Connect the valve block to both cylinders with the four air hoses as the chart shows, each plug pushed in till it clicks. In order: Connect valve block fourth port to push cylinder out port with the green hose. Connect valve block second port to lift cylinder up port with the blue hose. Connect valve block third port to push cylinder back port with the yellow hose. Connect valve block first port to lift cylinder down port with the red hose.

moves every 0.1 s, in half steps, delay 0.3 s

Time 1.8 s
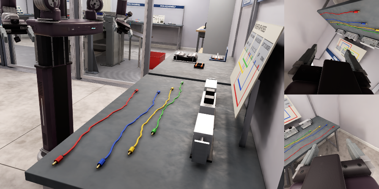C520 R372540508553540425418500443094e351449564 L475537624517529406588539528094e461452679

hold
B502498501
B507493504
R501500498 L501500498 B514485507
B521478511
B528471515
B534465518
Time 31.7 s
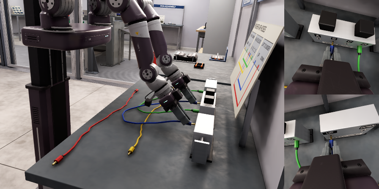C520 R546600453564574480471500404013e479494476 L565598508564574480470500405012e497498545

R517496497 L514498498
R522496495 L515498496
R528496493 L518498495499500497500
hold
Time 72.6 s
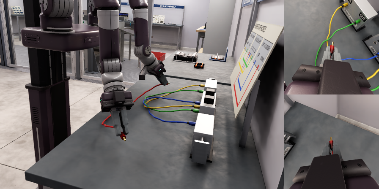C520 R493592411527574438409500459013e465481459 L539590546557576532549501413013e489481544

R576498532501458498500 L546502455498538499500
R570500535500458500500 L540502457498540499500
R562502536500460500500 L535504459497540501500
R560502537501460498500 L532506460497540501500
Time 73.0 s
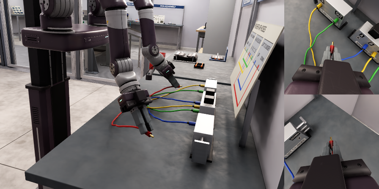C520 R508592416542574447422500438013e467482460 L550590537563575517526500404013e492482545

R558506537501460498500 L532510462498540499500
R557510534500460500500 L531512464500538500500
R556518527500460500500 L534520465499536502500
R552524516501466498500 L535528473497532501500
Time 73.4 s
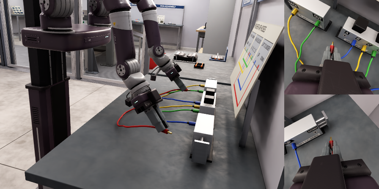C520 R521593423555574461442500419013e469484461 L558591528566576499498500400012e495484548

R539526506501474498500 L528528482497524501500
R524520500500484500500 L520522492500516500500
R509510500500492500500 L508512497500508500500
Re503508495 Le496516509
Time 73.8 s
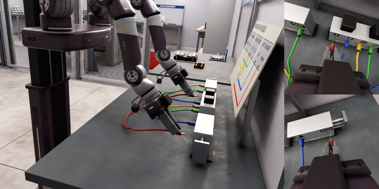C520 R533597427563574476464500407013e472490459 L565596522563576483475500403012e498491552

hold
hold
hold
L499500502
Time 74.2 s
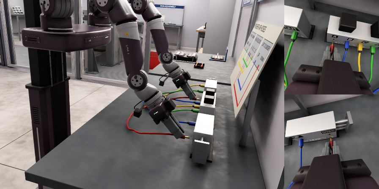C520 R535600426564574480469500405013e473494457 L567598521562576480470500405012e499496554

hold
hold
R503498504 L503498499497500496500
R506496505 L506498496498500495500
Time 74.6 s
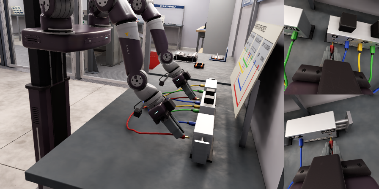C520 R535600426564574479469500405013e473494457 L567598520562576480470500405012e499496554

R507496503 L506498496
R506496501 L505498498
L502498501498500499500
R499498502499500497500
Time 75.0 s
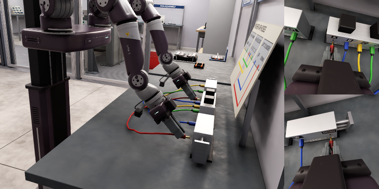C520 R536599427564574479469500405013e474494458 L568598520564574480470500405012e499497553

hold
hold
R502496501 L499500502
R504496502 L502500501
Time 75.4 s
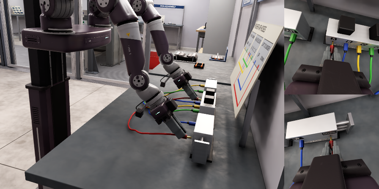C520 R537600426565573479469500405013e474495458 L569598519564574479470499405012e499497554

R504496500 L504500500
R504496500 L506498501
R506496501 L506498501
R506498501 L507498499
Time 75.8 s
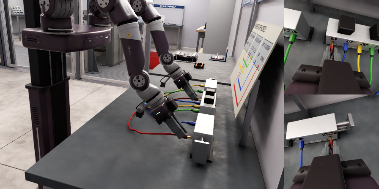C520 R538599426565573479469500405013e474495458 L570598519564574479470500405012e499498553

R509498500 L508498497
R512498497 L511498496
R515496496 L515498496
R515496496 L518496495
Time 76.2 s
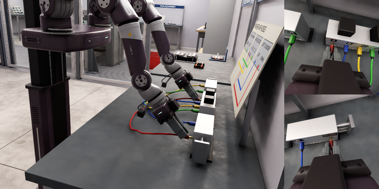C520 R539599426564574479469500405013e475495458 L571598519564574479470500405012e500498553

hold
R507496499
hold
hold
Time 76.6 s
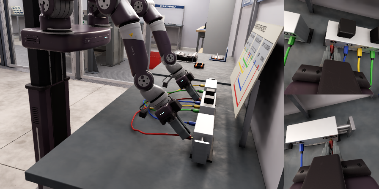C520 R540599425564574479469500405013e475496458 L572598519563575479470500405012e501499553

R512496497 L515496496
R516496494 L518496495498500495500
R520496494 L520496494
R523496493498498495500 L524494492
R526496492 L528494491
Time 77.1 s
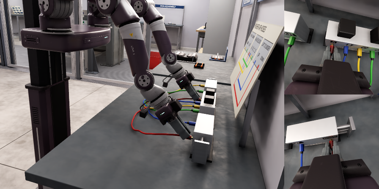C520 R540599425564574479469500405013e475496458 L572598519563575479470499405012e501499553

R528496491 L531496490
R531496490 L534496490
R528496491 L536496489
R528496491
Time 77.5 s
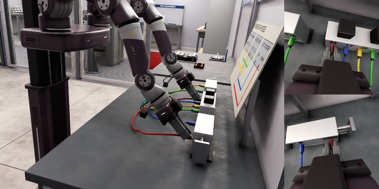C520 R541599425564574480470501405013e476497458 L572598518563575480469500405013e502499553

R526496492 L534496490
R515496496 L523496493
R504496500497500496500 L512496497498500495500
R499496502 L504496500
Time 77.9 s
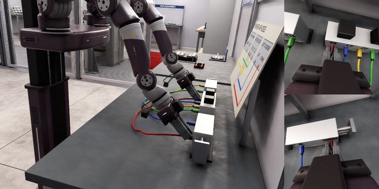C520 R542599425564574480470501405013e476498458 L572598518562575480469500405012e503500552

R494498504 L499496502
R494498504500500500500 L499498502499500497500
hold
hold
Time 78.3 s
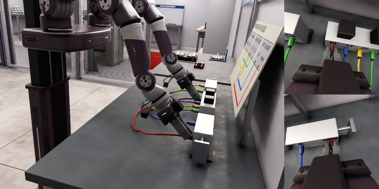C520 R542599425565573479469500405013e476496458 L572598518563575479469500405012e501498553

R494498504500500500523 L504496500501500503500
L509494500502500505500
L512494497
L517494497
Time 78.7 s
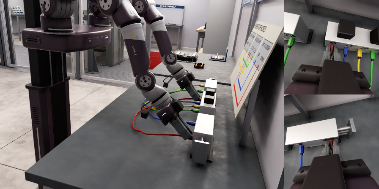C520 R541600425565573479469500405027e475496458 L572598518563575480469500405012e501498553

L520494494
L525494494
L528494493
L526496492
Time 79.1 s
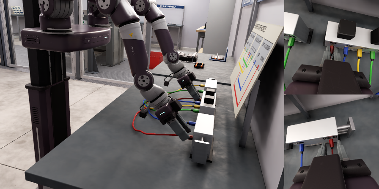C520 R540599425565573479469500405036e475496458 L572598518560577480469500405012e503497552

hold
hold
L514494498
L504496500
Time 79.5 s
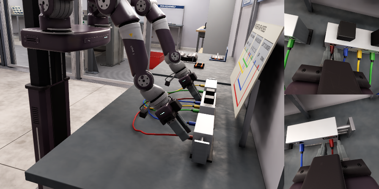C520 R540599425565573479469500405036e475496458 L573598518560578481469500405012e505498552

L498496504497498496500
L494496504
L494496504500500500500
hold
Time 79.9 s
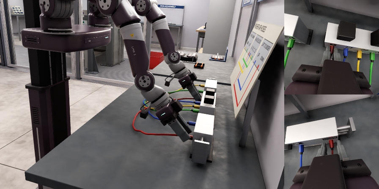C520 R541600425564574479469500405036e475496458 L573598518561577480469500405012e503497552

hold
hold
hold
hold
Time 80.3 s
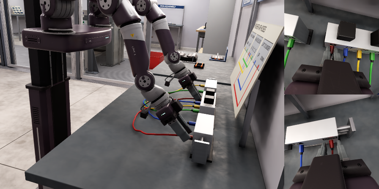C520 R541600425564574479469500405036e475496458 L573598518561577480469500405012e503497552

hold
R496494505
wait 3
L493496505500500500523
R496494503 L491494505
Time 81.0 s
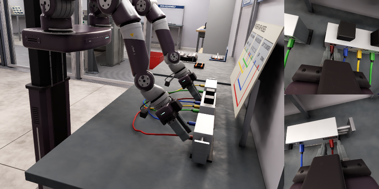C520 R541599425565574479469500405036e475495458 L573598518561577480470500405012e503497552

hold
R496494503 L496494503
R496488503 L496488503
R491476505 L491478505
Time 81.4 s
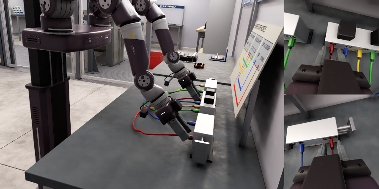C520 R540599425565574479469500405036e475495458 L573598518561577480470500405035e503496552

R478454509 L478454509
R464430514 L464432514
R446418521 L446418521
R433418524 L432420525
